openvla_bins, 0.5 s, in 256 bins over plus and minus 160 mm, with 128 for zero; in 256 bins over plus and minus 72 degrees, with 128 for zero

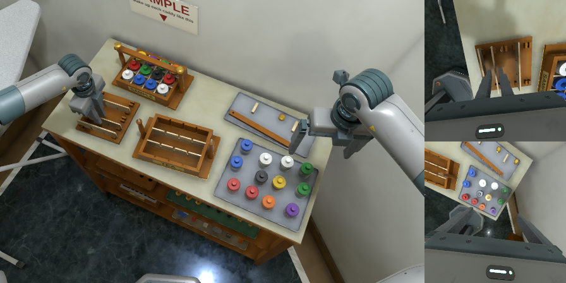R 269 23 847, -4 43 90, 100 8 0, 128. L -387 -85 1163, -3 43 90, 34 -85 41, 20. Base. Camera 1087, 3 -43 -90

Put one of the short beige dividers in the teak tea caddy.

128 128 128 128 128 128 255 128 131 134 128 128 128 41 128 128 128
